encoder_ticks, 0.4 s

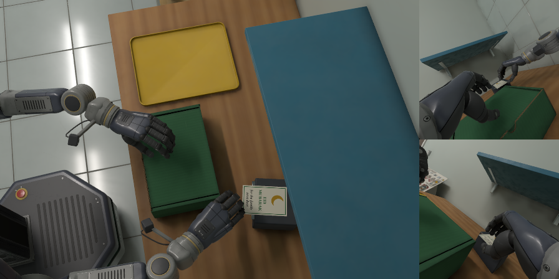R joints 46 28 -44 72 90 -39 -67, 640 -194 110, 55 42 -72, 66 31 68, 28, tips 15 26 124, 21 69 125, 4 68 125, -12 68 122, -28 70 109. L joints -17 2 -1 101 47 -31 -37, 505 -37 138, 47 -52 -71, -63 37 -69, 54, tips 15 -12 125, 21 -81 126, 4 -81 125, -13 -82 122, -27 -84 110. Torso joints 600. Base. Camera 543 -450 1258, 8 35 -93, 97 -25 -1
2570,2365,1550,2866,3076,1609,1283,28,15,26,124,21,69,125,4,68,125,-12,68,122,-28,70,109,1856,2068,2038,3198,2584,1693,1622,54,15,-12,125,21,-81,126,4,-81,125,-13,-82,122,-27,-84,110,600,0,0,2048

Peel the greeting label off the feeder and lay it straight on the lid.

2521,2298,1552,2931,2798,1832,1539,20,15,29,124,21,67,125,4,66,125,-13,68,122,-27,71,109,1994,2263,2111,2996,2807,1416,1359,54,15,-13,125,21,-81,126,4,-81,125,-13,-82,122,-27,-83,109,600,0,0,2048
